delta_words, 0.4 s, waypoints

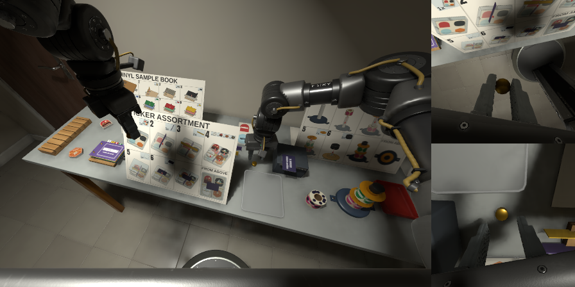R 169 560 397, 0 100 0, -100 0 -1, 40. L -209 290 284, 0 100 0, 77 0 -64, 21. Base. Head 0 50. Camera 617, 0 77 64, 100 0 0

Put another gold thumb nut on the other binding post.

R right 2 down 40 near 2 tipaway 0 L right 0 close 21 B500500500
